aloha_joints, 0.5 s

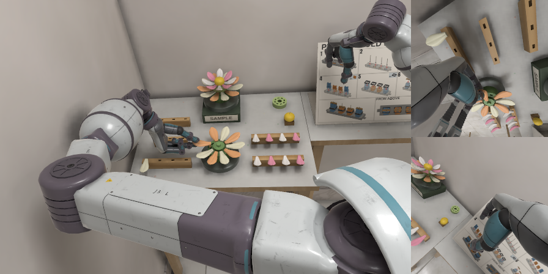R joints 61 37 -35 119 35 -101 45, 681 -164 249, 0 0 -100, 100 0 0, 46, tips 22 12 153, 22 103 155, 8 54 93. L joints 98 59 -103 78 -57 75 -86, 682 346 92, -18 -91 -38, 11 -41 91, 0, tips 21 -47 152, 25 -67 154, 9 -55 79. Torso joints 526. Base. Camera -100 410 928, 68 -10 -72, -25 -96 -11
[1.705, 1.029, -1.793, 1.354, -1.003, 1.308, -1.494, 0.00, 0.021, -0.047, 0.152, 0.025, -0.067, 0.154, 0.009, -0.055, 0.079, 1.071, 0.638, -0.611, 2.078, 0.616, -1.767, 0.784, 0.39, 0.022, 0.012, 0.153, 0.022, 0.103, 0.155, 0.008, 0.054, 0.093, 0.526, 0.000, 0.000, 0.000]

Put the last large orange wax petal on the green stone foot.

[1.698, 1.025, -1.795, 1.352, -1.007, 1.302, -1.488, 0.00, 0.023, -0.056, 0.149, 0.027, -0.058, 0.151, 0.009, -0.055, 0.079, 1.071, 0.638, -0.611, 2.078, 0.616, -1.767, 0.784, 0.38, 0.022, 0.013, 0.153, 0.022, 0.104, 0.155, 0.008, 0.054, 0.093, 0.526, 0.000, 0.000, 0.000]
